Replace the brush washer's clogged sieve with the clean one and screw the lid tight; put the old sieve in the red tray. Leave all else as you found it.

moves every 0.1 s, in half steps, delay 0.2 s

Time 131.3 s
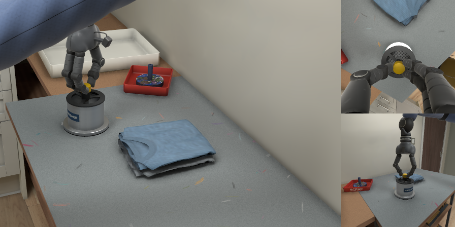C529 R449663585500600500433500426022t500477676i515521678m485522678e492554488

R497498500500592500500e503504497
R496498499500592500500e492482494
R496498499501590499500
R496498499501590499500e503504497
R499500499500594500500
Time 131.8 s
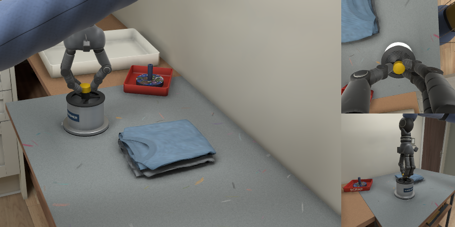C529 R449663584500600501400500502022t500477676i515521678m485522677e491554487

R497500500500598500500e508516500
R497498500500596500500
R496498499500592500500e500502500
R496500499500592500500e490480499
R496498499500596500500
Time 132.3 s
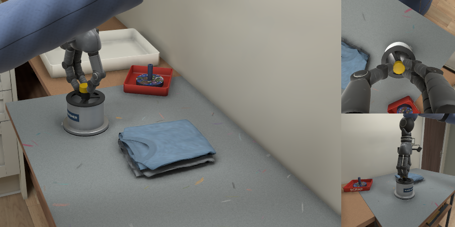C529 R449663584500600501437500577022t500477676i515521678m485522678e492556487

R497498500500598500500e503506500
R497500500500598500500
R496498501500598500500e506514503
R496500501500598500500
R496500501500596500500e507518504
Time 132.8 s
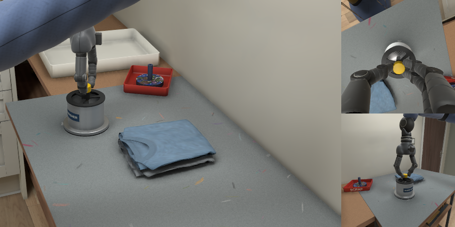C529 R449663584500600500521499598022t500477676i515521678m485522678e492555487

R497498500500572500500
R497498500500534500500
hold
hold
R497498500500502500500t500506499i500496499m500495499e496492499
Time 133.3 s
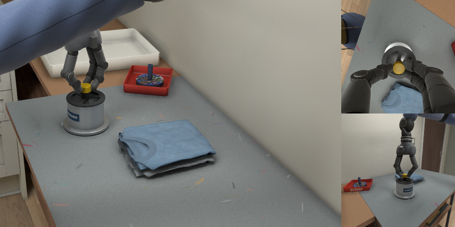C529 R448663584500600500566500575022t500477676i515521678m485522677e493557488

Rt500502500i500499500m500499500e493484499
R497496500500496500500t500499500i500501500m500501500
R497498500500484500500t500498500i500502500m500502500
R499498499500466500500t500497500i500503500m500503500
R499498499500446500500t500496500i500504500m500505500e497494497
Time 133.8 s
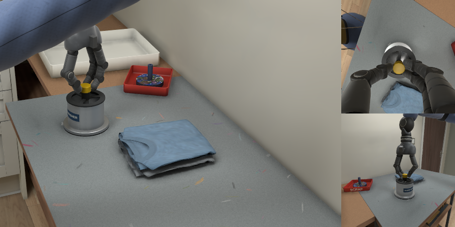C529 R448663584500600500563500578025t500475677i515522678m485523678e492555488

R499496499500426500500i500504500m500504500
R499496499500410500500i500504500m500502500e494490497
R499496499499404499500m500501500
R500496500501402499500t500499500i500502500m500501500e493488499
R500498500500402500500
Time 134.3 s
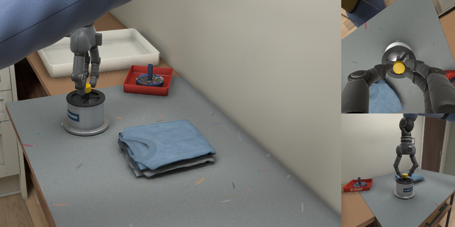C529 R449663584500600500498500600034t500471677i515528678m485528678e490552487

R500498500500402500500e494488497
R500498500500402500500
R499496501500400500500e493486496
R499498501500400500500
R499496501501402499500
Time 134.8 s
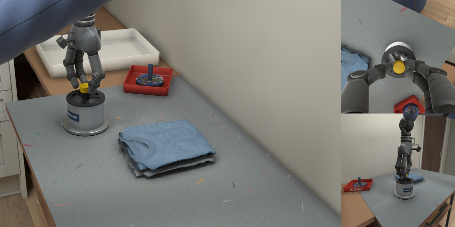C529 R449663584500600500420500560035t500470677i515528678m485528678e488548487

R499496501501402499500e492486500
R499498501500402500500
R496498501499402499500e490484504
R496498501500402500500
R494496503500402500500e489484500
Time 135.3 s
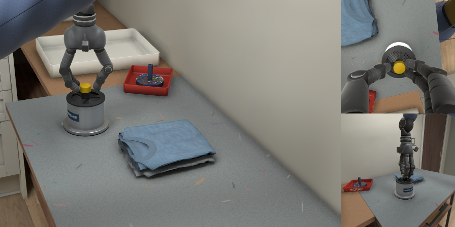C529 R450663585500600500403500474035t500470677i515528678m485528678e486544487

R496496501500402500500
R496496501500400500500e489484503
R496498501501402499500
R496498501501402499500e487484501
R494498500500402500500
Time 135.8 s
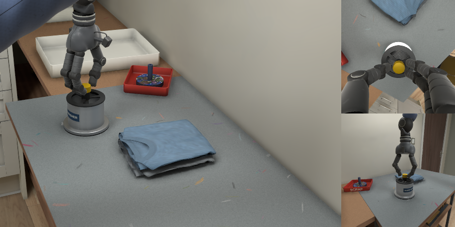C529 R449663585500600500461500408035t500470677i515528678m485528678e482539488

R496496499500402500500
R496496499500402500500e489482500
R496498499500402500500
R494496500500402500500
R496498499500402500500e487484501
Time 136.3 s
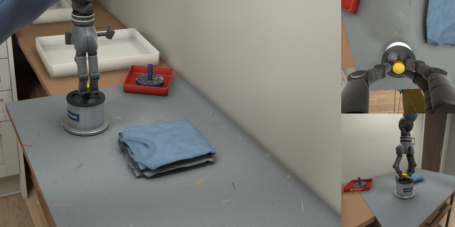C529 R449663585500600500548500412035t500470677i515528678m485528678e478534488

R496496499500400500500
R496498499500400500500e484482501
R497498497500402500500
R497496497500402500500
R497496497500402500500e486482500
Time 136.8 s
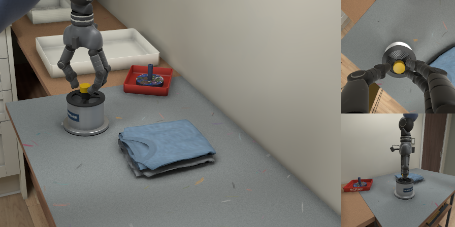C529 R448663585500600500599500484035t500470677i515528678m485528678e474528489

R499498499500406500500
R499498499500418500500
R499498499500450500500
hold
hold
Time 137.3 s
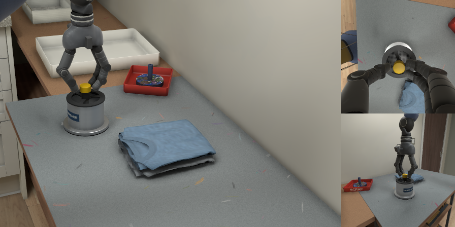C529 R448663584500600500583500555035t500470677i515528678m485528678e470524489

Rt500501500i500499500
R496496501500502500500t500505500i500495500m500495500
R494496500500504500500e500500500
R496496499501506499500t500505500i500495500e499500499
R497498500501508499500t500505500i500495500m500495500e504506499
R497498500500516500500t500505500i500499500m500495500e520520497
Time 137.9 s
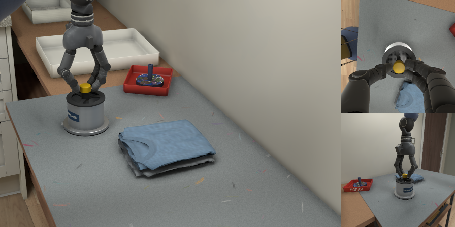C529 R448663584500600500584500555027t500475677i515525678m485525678e470524489

R497500500500526500500t500501500i500499500m500499500
R497500500500534500500t500504499i500496499m500498499
R496498501500540500500t500507497i500493498m500495498
R497500503500560500500t500510496i500491497m500493497
R497500503500584500500
